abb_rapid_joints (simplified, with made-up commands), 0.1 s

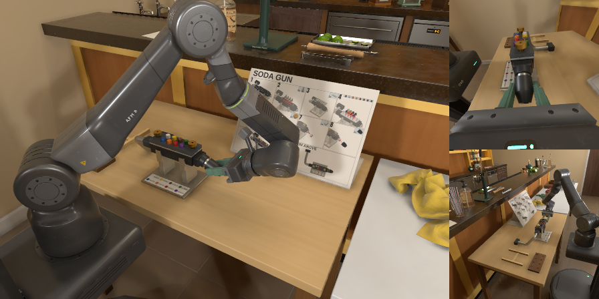R joints 41 57 78 43 97 -148, 420 -179 864, 0 91 -42, 100 0 0, 37. Torso joints 428. Base. Camera -219 -609 1416, 72 44 -54, 52 -86 -2
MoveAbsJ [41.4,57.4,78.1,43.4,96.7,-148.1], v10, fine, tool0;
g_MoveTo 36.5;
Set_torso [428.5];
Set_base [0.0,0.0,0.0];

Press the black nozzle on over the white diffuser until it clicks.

MoveAbsJ [41.0,57.0,78.9,43.7,96.4,-148.1], v40, fine, tool0;
g_MoveTo 0.4;
Set_base [0.0,0.2,0.0];
